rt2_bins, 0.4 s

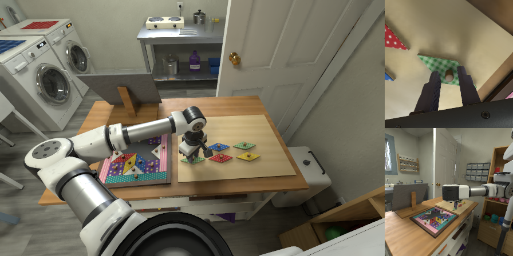R 593 -127 854, 0 0 -100, -54 84 0, 26. Base. Camera 246 -22 1432, 65 -19 -74, -28 -96 0

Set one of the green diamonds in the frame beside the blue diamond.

0 128 128 127 128 128 128 254 128 128 128
